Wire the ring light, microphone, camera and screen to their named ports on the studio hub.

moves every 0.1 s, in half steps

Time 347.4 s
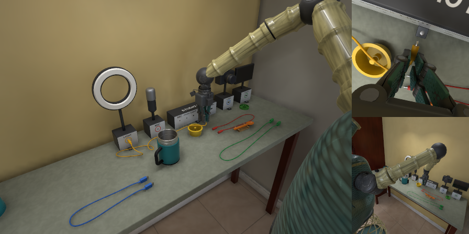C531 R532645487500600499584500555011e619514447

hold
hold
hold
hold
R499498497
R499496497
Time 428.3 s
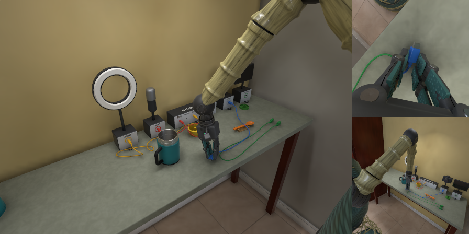C531 R535651424518598491412520543018e589495404

R504452513502516502500
R507448528503530507500
R513450541506542509500
R517452554510552512500
R519454562512558512500
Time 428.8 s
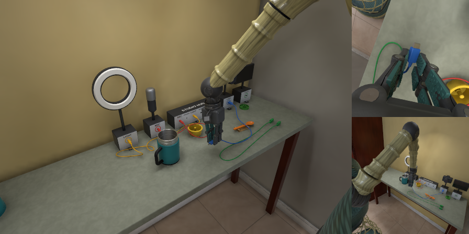C531 R538636434507599492433510573018e599486400

R522460571512560510500
R525468576515560509500
R526478582515560507500
R525484584517562505500
R527490586518562503500
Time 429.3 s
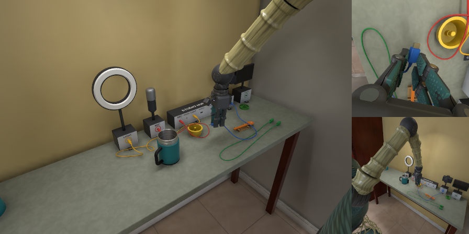C531 R546630456499600505484495599018e601481396

R527494588518560501500
R529500589518560499500
R531504589517560497500
R529508589517560495500
R527512588518562493500
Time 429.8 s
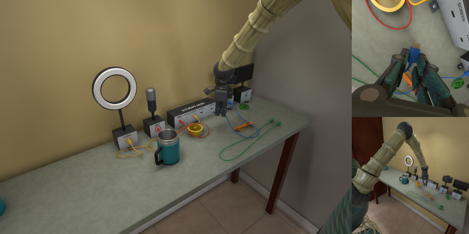C531 R554630480508598518539480590018e586486393

R527518584516562491500
R526524580514560490500
R522532569512554490500
R516538558510546490500
R503542549508532491500
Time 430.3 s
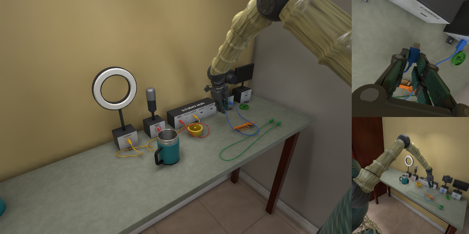C531 R560638500526595520575467558018e565504396

R492544543505520493500
R486538532
R488526522
R492510509
hold
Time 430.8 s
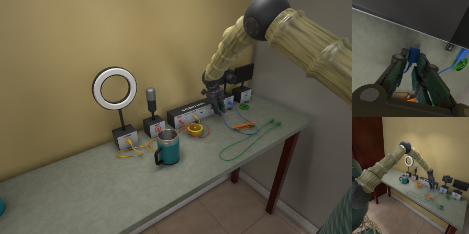C531 R558645507529594520577465553018e560516402

hold
hold
R494500501500502500500
R487498502
R483498503500502500500
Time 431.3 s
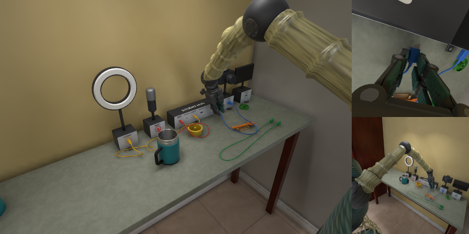C531 R556645507529594520577465552018e559517401

R483498503
R487500506
R493500507
R495500507
R494498509
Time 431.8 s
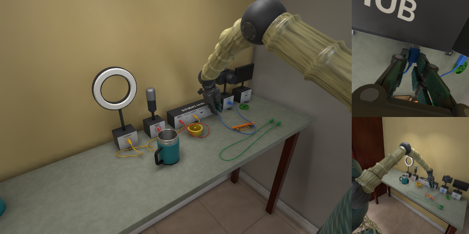C531 R553645509529594520578465552018e558519402

hold
R497502504
R497504504
R497504504
R497502504
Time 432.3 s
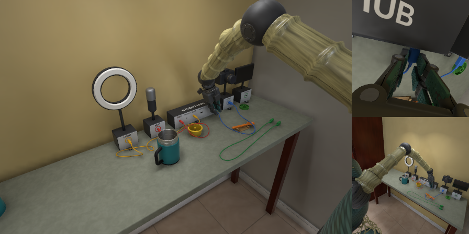C531 R553645510529594520578465552018e558520403

R495502505
hold
hold
R497502506500500502500
R497502506499500504500
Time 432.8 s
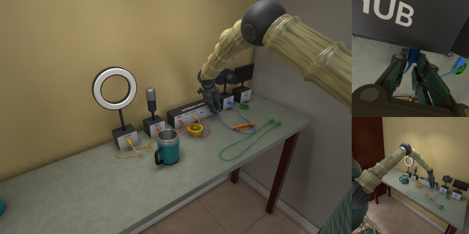C531 R553645510529594519578465552018e559520403

hold
R497502508
R495502507503500496500
R495502507505500493500
R495502505508498491500
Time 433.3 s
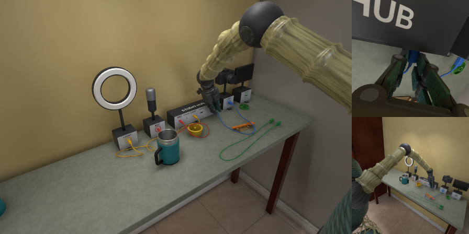C531 R552645510532593521577462551018e557521402

R495502503508498491500
hold
R495502505
R495502507499500504500
R494500509497500506500
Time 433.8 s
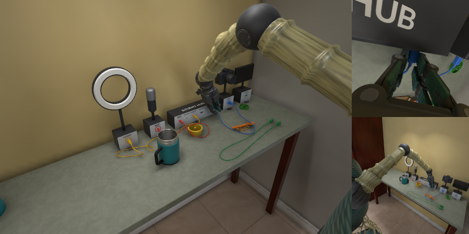C531 R552645510533592522577461551018e555522401

R492500513497500506500
R491502515
R489502514
R487502518
R488502520
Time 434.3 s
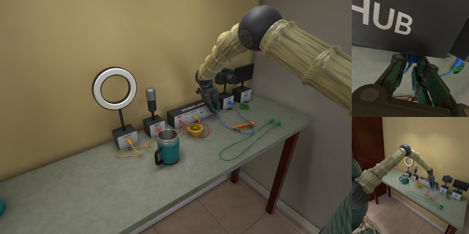C531 R552644511533593518578463551018e557524404

hold
hold
R494502511
R499502506
R500502500
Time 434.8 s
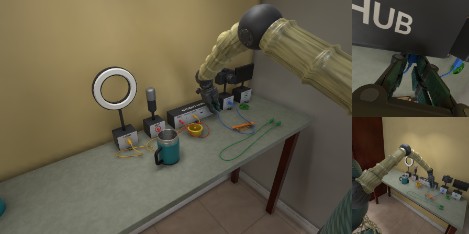C531 R552645511532593520578462551018e557523403

R500502498
R500502498
hold
R500502498500498500500
hold
